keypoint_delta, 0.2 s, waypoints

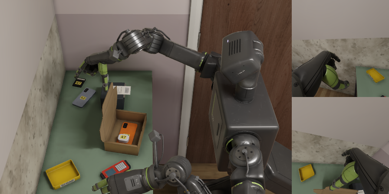R -193 905 1025, -28 93 -24, -90 -17 40, 72, tips 15 -12 123, 15 105 123, 6 43 74, -10 40 66, -22 39 59. L -105 939 626, -46 80 39, 84 26 47, 48, tips 15 -3 124, 15 -90 125, 6 -43 74, -10 -40 66, -21 -39 60. Base. Camera 2001, 0 69 72, 100 0 0

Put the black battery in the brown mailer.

R490520530481497509519503491t500514501i500480496m500500499r500500500l501500499 L500501500506501502498498499t500500500i500501500m500500499r500500500l500500500 B500500501
